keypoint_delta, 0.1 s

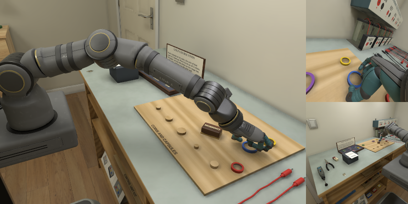R 280 439 509, 26 91 34, 80 0 -60, 31, tips 13 9 91, 13 70 91, 5 37 62. Base. Camera 456, 0 50 87, 100 0 0

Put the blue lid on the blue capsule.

R500503500504501498497501503t500500500i500500500m500500499 B500500500
